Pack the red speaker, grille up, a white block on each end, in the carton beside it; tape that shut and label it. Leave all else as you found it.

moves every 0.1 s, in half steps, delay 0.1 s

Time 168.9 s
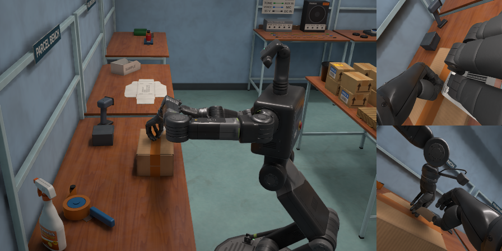C525 R487697688423564497436423498030t515524624i521568625m504569625r488568622l472571609e593713741 L466714676508600496584491447000t514450617i525455624m503450624r487448623l471446610e493658586

R586472603496512472500t501480498r500511500e569424587 L511440418506502510500t501532503i500469501m502482499r501483498
R587474604497512471500t500487498m500505500l501505500e579416581 L513448391507502512500i498484497m502491498r501490498l502491498
R587474604497514471500t500495499l500503500e590410573 L517452373510502513500l502495498
R587474604497514471500t500500501 L518454367511502515500t501501500i498498498
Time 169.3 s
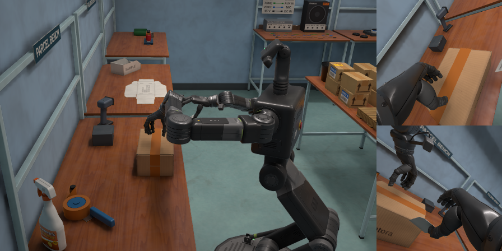C525 R503692707435576501424435505070t516499622i521584626m504583625r488583622l473584609e606700757 L467702663502600499584498446055t514489624i523418627m504419626r487419622l471417610e495653570

R587474604497514471500t500504501l500501500 L518454367511504515500t501500501
R589474608497514471500t500506501 L518456367508502514500l500499500
R587476604497514471500t500507501 L516456371508502514500
R586476605497514471500t499506501 L515456369509502516500
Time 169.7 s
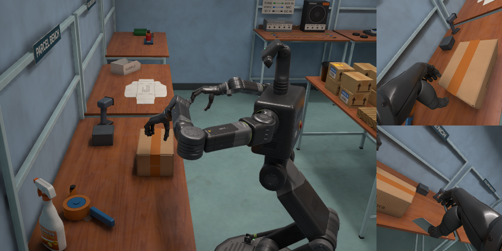C525 R521688727451587505414451514068t516501623i521584625m504584625r488584622l473586609e627680767 L470693637491599507583511445059t515491624i521417625m504416626r487416622l473414609e506653542

R586476605496514470500t499505501 L517456368509504516500
R587476607496514470500t499504500 L517456368508502514500
R569480585496510477500t500503500 L514464395508502509500
R537490544t500502500 L508482445
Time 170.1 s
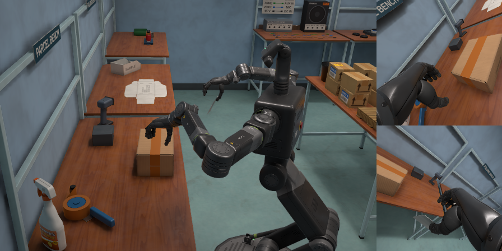C525 R539683748470595507408469523061t515508624i521584625m504584625r488584622l473586609e649660766 L473684612481597513580523444059t515491625i521416625m504416626r487416622l472413609e529655519

R508498514 L499496487501500502500
hold
hold
R497500499
